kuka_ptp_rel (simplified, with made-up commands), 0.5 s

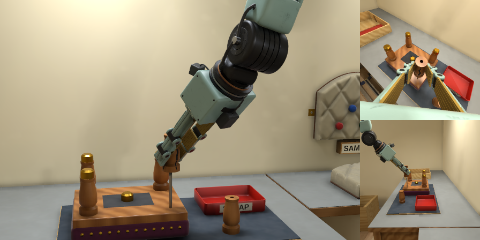R joints 19 35 127 -125 31 -22, 725 -394 1005, 38 -58 -72, -84 -54 -1, 40. Torso joints 149. Base. Camera 896 626 1268, -18 -97 -18, -98 18 1

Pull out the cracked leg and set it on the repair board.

PTP_REL {A1 -0.11, A2 -2.84, A3 5.03, A4 9.41, A5 2.06, A6 0.09}
GRIP(31.3)
